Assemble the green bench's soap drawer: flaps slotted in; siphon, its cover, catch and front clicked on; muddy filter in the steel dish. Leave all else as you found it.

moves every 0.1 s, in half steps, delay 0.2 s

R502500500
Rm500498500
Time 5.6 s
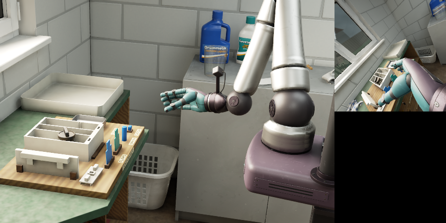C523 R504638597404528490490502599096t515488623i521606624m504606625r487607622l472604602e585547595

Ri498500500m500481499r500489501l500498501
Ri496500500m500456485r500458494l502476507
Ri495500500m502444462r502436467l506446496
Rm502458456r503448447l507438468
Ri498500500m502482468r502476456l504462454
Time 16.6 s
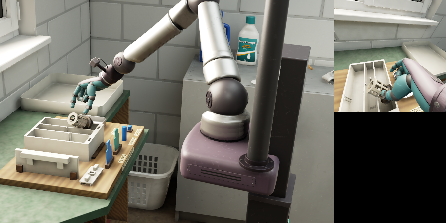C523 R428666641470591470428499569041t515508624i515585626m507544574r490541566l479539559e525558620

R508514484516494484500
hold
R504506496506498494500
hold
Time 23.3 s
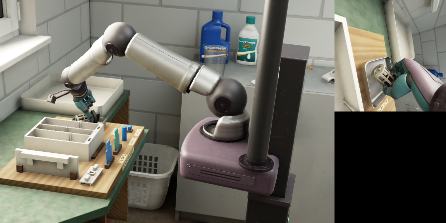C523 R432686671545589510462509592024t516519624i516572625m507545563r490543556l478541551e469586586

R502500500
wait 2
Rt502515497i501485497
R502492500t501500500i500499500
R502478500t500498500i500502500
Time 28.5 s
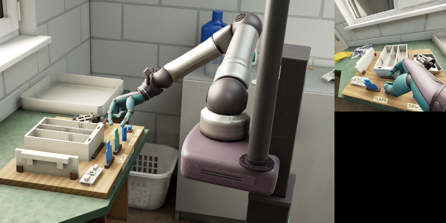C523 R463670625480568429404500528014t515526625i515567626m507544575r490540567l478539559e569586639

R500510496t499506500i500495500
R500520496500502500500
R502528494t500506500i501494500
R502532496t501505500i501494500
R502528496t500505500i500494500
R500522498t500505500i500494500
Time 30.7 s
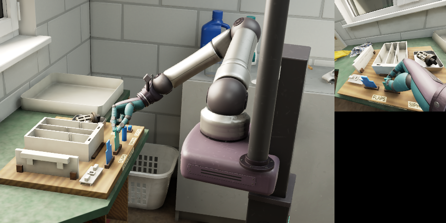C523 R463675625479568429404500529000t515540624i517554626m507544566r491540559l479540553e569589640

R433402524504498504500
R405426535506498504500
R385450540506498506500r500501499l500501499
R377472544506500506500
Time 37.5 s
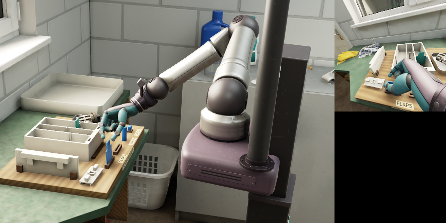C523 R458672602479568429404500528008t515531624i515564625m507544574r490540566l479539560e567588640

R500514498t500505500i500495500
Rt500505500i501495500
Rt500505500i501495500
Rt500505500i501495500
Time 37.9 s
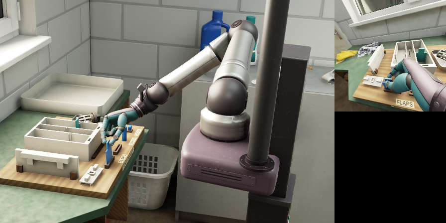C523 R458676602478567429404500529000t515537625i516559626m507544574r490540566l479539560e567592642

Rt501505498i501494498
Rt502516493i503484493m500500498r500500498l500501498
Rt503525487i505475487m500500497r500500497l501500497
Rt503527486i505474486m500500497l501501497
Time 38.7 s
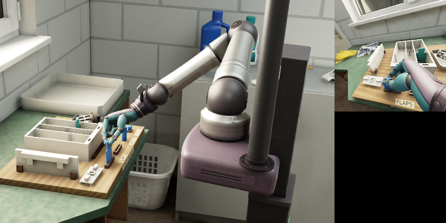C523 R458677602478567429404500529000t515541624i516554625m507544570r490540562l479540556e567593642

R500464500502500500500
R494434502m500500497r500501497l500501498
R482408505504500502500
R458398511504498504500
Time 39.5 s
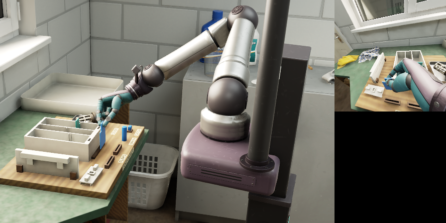C523 R452659604478569431404497528000t515541624i517554625m507545564r490541557l478541552e565579637

R377490538506500506500
R391500533
R407508527504500504500
R433512520504500504500
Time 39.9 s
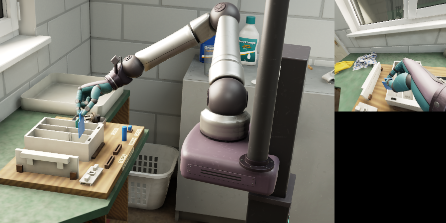C523 R433655610476570433404495528000t515541624i517554625m507545563r490543556l478542551e550578638

R456514513
R476512507
hold
hold
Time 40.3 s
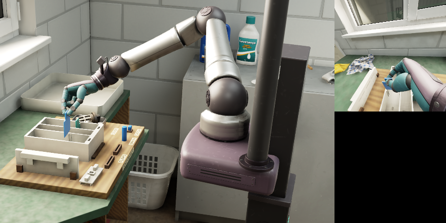C523 R422657614476571434404493527000t515541624i517554625m507545563r490543555l478542551e539582640

hold
hold
R502502496500504496500
R502504496498508492500
R502510496498508492500
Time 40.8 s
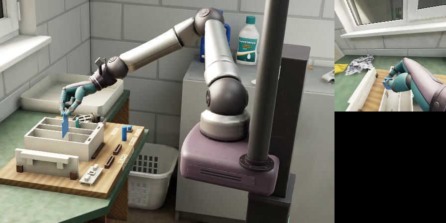C523 R421658614475571434404492528000t515541624i517554625m507545563r490543555l478542551e538583640

R502512496500506494500
R502510496
R502506494
R502510498496500500500
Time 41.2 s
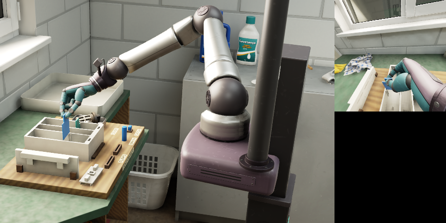C523 R421660614475571434405496531000t515541624i517554625m507545563r490543555l478542551e537581639

R502516504490500502500
R504530510488500502500t505527487
R504540510488500502500
R504550506
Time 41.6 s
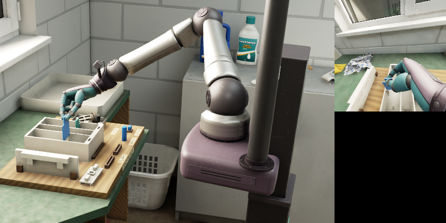C523 R421661614475570433405497532000t515541624i517554625m507545563r490543555l478542551e536582640

R502556502
R502556500
R502552498
R502540498
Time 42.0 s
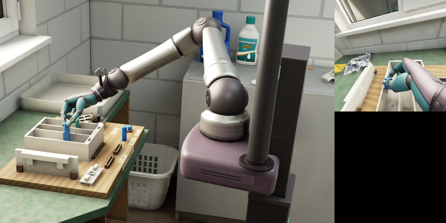C523 R421669615475566430405497532000t515541624i517554625m507545563r490543555l478542551e537591643

R502526498
R502514498
hold
hold
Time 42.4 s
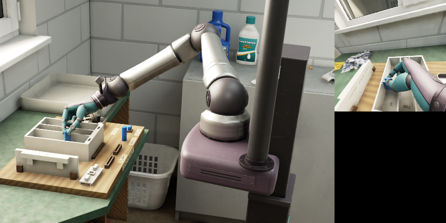C523 R421675615475566430405497532000t515541624i517554625m507545563r490543555l478542551e536597645

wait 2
R500498498t504521491i504481491
R500494498t501507498i501493498
R500486498t500499500i500501500
R506474502502500500500t500497500i500503500
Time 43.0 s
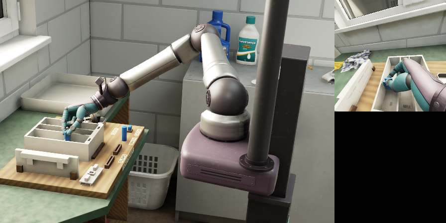C523 R421676615475567430405497532000t515540624i516554625m507545563r490543555l478542551e536597645

R528462515512498498500t500495500i500505500
R557456534526496493500t500482500i499518500m500498503r500498504l500498504
R586460551538494489500t500481500i499519500m500499503l500499503
R604468563544494487500t500486500i499516498m500499508r500498507l501498506
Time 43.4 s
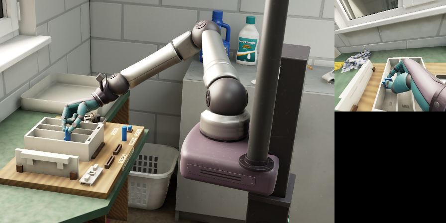C523 R423672616475569432405497531001t515536624i516560626m507545563r490543556l478542551e537594644

R612474569548492487500t500495500i499505499r500500504l500499503
R614480571548492485500i500499500m499500506r500500503l500500503
R616484570550492484500i500496501m499500504r500500502l500500502
R616490570550492484500r500500502
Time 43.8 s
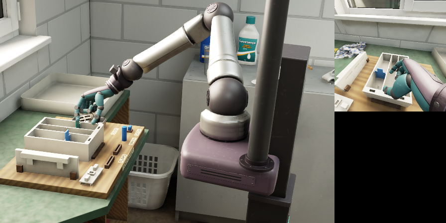C523 R441667628483586451404497527025t515520624i515577625m507544571r490541562l478540557e547574636

R614502571548492485500m500500502r500500502
R608514565546492487500r500500502l501500501
R590534553542494487500
R567546538536494489500r500499501
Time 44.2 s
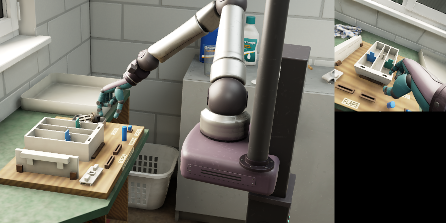C523 R459668640492596474403498522024t515520624i515574625m506543574r490541565l478539558e555563628

R541548523528496491500l500500501
R522542509520496493500
R510528502
hold
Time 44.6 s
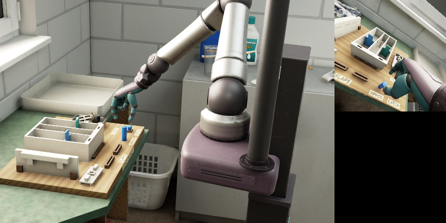C523 R467674645497599489402499520024t515520624i515574625m506543574r490540566l479539559e556562627

hold
R502500498502500500500
hold
hold
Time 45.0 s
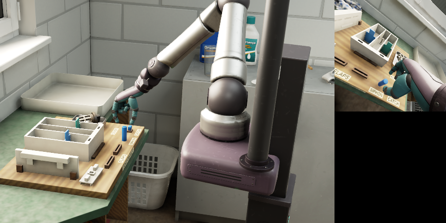C523 R468677646498600493402500519024t515520624i515574625m506543574r490540566l479539560e555562627

R500510500t500505500i500495500
R500520500
R500530500t500505500i500495500
R500530500t500504500i500495500
R500526498t500504500i500495500
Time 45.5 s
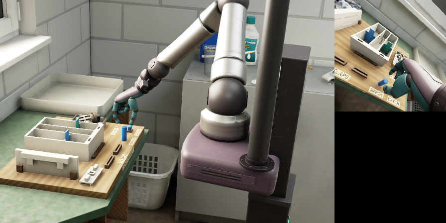C523 R468678646498600493402500519019t515523624i515571626m506543574r490540566l479539560e554563628

R500520498t500504500i500494500
R502512498t500504500i500494500
Rt500504500i500494500
R502502498t500504500i501494500
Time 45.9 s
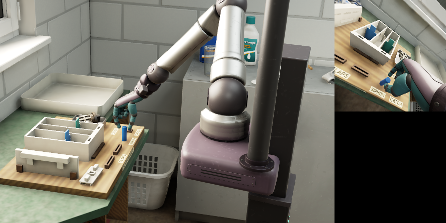C523 R467682646498600493402500519012t515528624i515566626m506543574r490540566l479539560e553566631

Rt500505500i501494500
Rt500508498i501491497m500500499
Rt502523491i504477490m500500497r500500498l500500498
Rt505537482i507465480r500500497
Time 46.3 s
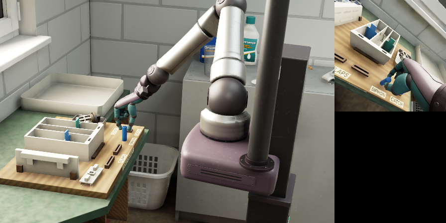C523 R468683646498600493402500519006t515531625i516561626m506543574r490540566l479539560e553567631

Rt506540479i507463477m500500497l501500497
Rt508539480i505462477m500500497r500500497
Rt511539480m500500497r500500497l501501498
Rm500500497l501500498
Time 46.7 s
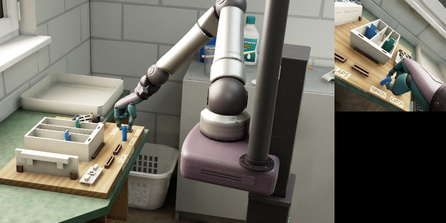C523 R468683646498600493402500519002t511534624i517558625m506544571r490540563l479539558e553567631

Rm500500497r500500497l500500498
R502498500
Rt513539479m500500497r500501497l500500498
hold
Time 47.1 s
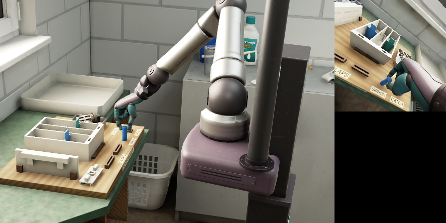C523 R468683646498600493402500519002t511533624i517558625m506544568r490540560l479540555e553567631

Rm500500497l500501498
Rm500501498r499501498l500501498
hold
hold
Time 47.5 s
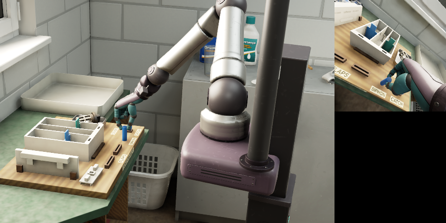C523 R468683646498600493402500519003t513533624i516559625m506544565r491541558l479540553e553567631

R502474498t510539479r500502499l500501499
R500446498
R492412496
R480392493
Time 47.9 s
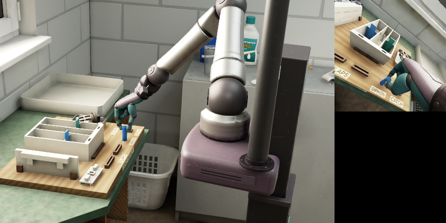C523 R468683646498600493402500519003t516533624i516559625m506545563r490542556l478541551e553567631

R453388483t502539480m500500499
R425398476t496532485i507467482
R395422467t492531485i507466481
R377444464i508465480
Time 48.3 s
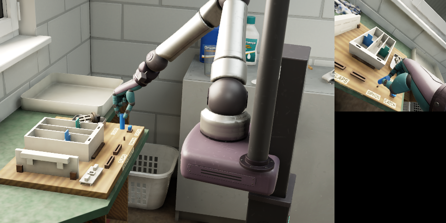C523 R465668646498600493402500519001t527536623i516558625m506545563r490543556l478542551e553557623

R365464460t491532484i508464479
R361478458t490533483i508463478
R359486458t490534483
R361492458t490534482i508462477
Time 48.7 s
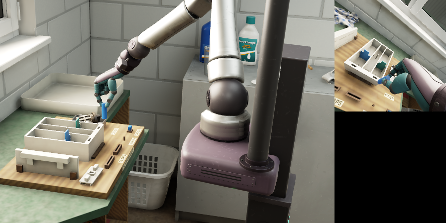C523 R448658641499600493402500519001t527536623i516559625m506545562r490543556l478542551e540552617

R363502458t490535481i508461476
R369514460
R391534465
R419550474t497535482i509458474
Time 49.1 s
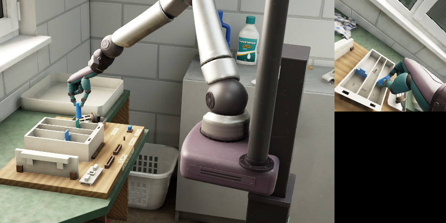C523 R426657635499600493402500519002t523536623i516560626m506545562r490543556l478542551e522553613

R453556483
R478550493
R494540496t514533484
R500530498t522534484i506466478
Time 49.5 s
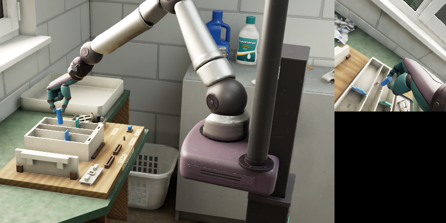C523 R411663630499600493402500519000t505537622i517559625m506545562r490543556l478542551e508559612

Rt524523490i503487492
Rt509511494i498505507
R502502500t505481512i493530520m500498513r500497510l501497509
Rt505479512i494526517
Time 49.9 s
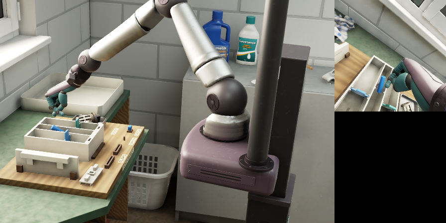C523 R410669630499600493402500519000t510559612i523524607m506546562r490543556l478542551e505563613

Rt505482510r500498509
Rt506492505
Rt506492504i498512505
Rt507494502i499507503m500500499
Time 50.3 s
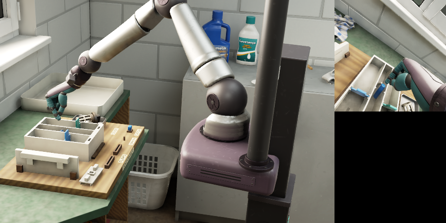C523 R410669630499600493402500519000t509550620i519538620m506544574r490540565l479539559e505563614

Rt507494503i499510504r500500499
Rt506493503
Rt506494503
Rt506494503i500509504m500500501r500500501
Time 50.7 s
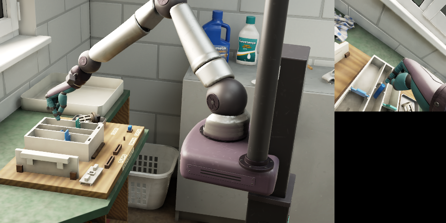C523 R410669630499600493402500519000t508550621i519541622m506544574r490540566l479539560e505563614

Rr500500501
Rt505494502
hold
Ri500507502
hold
Ri501507502
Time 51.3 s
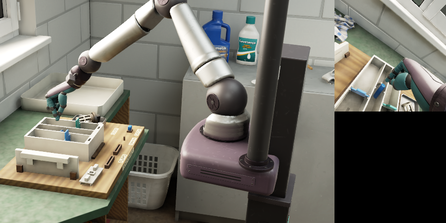C523 R410669630499600493402500519000t508548621i519544623m506544575r490540566l479539560e505563614

Rt504496502
hold
Rm500500499
Rt503496502
Ri501508503
Rt503496501
Rt503496501
Rm500500501
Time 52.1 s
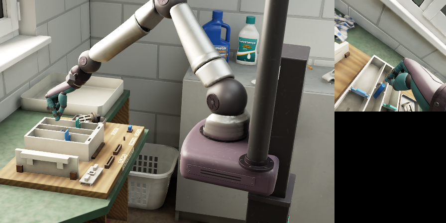C523 R410669630499600493402500519000t508546622i520546624m506544574r490540566l479539560e505563614

Rt502502499i501498499m500500499r500501499l500500499
Rt502510497i502490496m500500498r500500498l500500498
R502504498506500494500t502506498i502493497r500500498
R502510496516500484500t501491501i498506502m500499500r500500499l500501500
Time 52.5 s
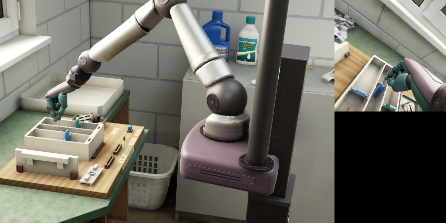C523 R410669630499600493402500519000t510545622i523548625m506544573r490540565l479539559e505563614

R502514496523500475500t501476503i497522504m500500502r500500501l500500501
R502516496527502469500t501475502i497526502m500500502r500500502
R502516496529502469500t501483501i497518500
R502516498531502467500t501493500
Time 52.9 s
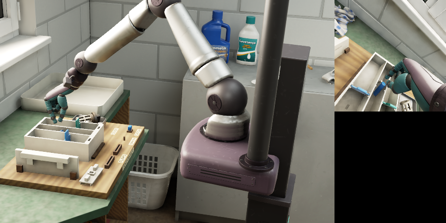C523 R410671630507600500402507519002t511534623i521558627m506544573r490540565l478539559e500561608

R502516498531502469500i498503500
R502516498531502467500t502499500i498501499
R502516498531502467500i498500499
R502518496531500467500i497500500
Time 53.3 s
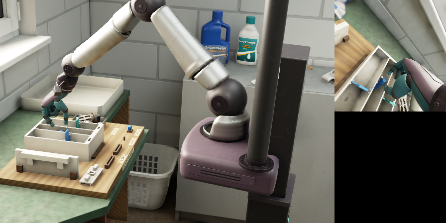C523 R411674630524596515405520522020t512523624i519571626m506544574r490540566l478539559e489561593

R502514498525500475500t501500501i498500500
R502508498
Ri499500500
Rt501500500i499500500
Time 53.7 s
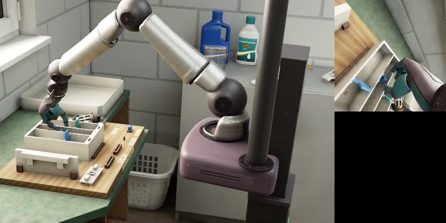C523 R412677630539588529409532527020t514522624i516571626m506544574r490540566l478539559e480566580

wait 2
R502500500
R502504500
R502508500
R502512502
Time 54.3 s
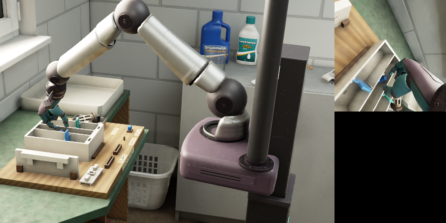C523 R412677630540586531409532527020t515522624i515571626m506544574r490540566l478539559e478567578

R502512502
R504512502500502500500
R504512502
R504514500
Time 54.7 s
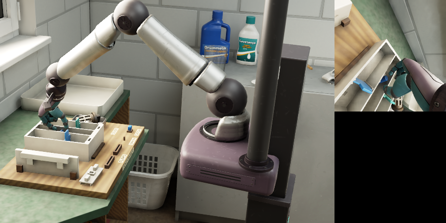C523 R412679630540586531409532527020t515522624i515571626m506544574r490540566l478539559e478568578

R504514500
R504514500
R502512500
R502510502
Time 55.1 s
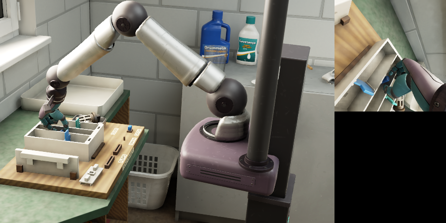C523 R412681630541586530410533528020t515522624i515571626m506544574r490540566l478539559e476569578

R502508502
R502508504
R504506504
hold
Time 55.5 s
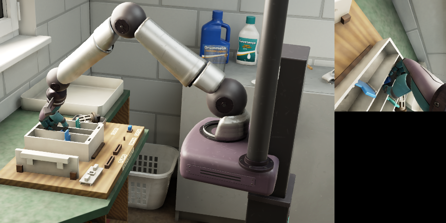C523 R412683631541586530410533528020t515522624i515571626m506544574r490540566l478539559e476570578

R504502502
hold
hold
hold
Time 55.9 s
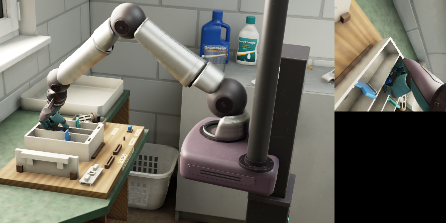C523 R412684631540586530410532528020t515522624i515571626m506544574r490540566l478539559e476571578

hold
hold
Ri500501499
Rt500505500i500494500
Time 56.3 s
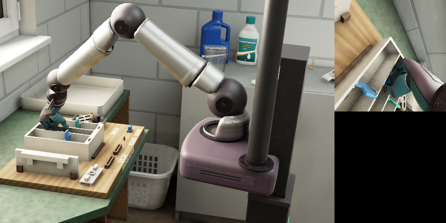C523 R412684631540586530410532528020t515522624i515571626m506544574r490540566l478539559e476571578

R504502500i500495500
R504502500i500496500
Rt500504500i500494500
Rt500504500
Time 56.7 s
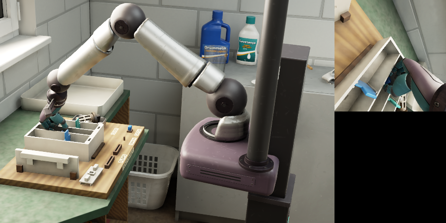C523 R412684631540586530410533528014t515526624i515567626m506544574r490540566l478539559e476571578

Rt500504500i500495500
Rt500504500i501494500
Rt500502499i500496499
Rt500506498i501492497m500500498r500501498l501501499
